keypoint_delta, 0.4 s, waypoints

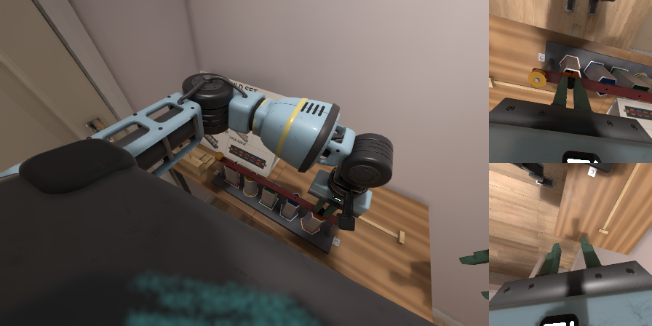R 407 341 28, 0 100 0, 6 0 100, 38. L 208 424 184, 1 100 1, -83 0 56, 13. Base. Head 28 51. Camera 552, 0 77 63, 100 0 0

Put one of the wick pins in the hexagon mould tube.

R500500500 L500501499492500506508500494 B500500500 E499500
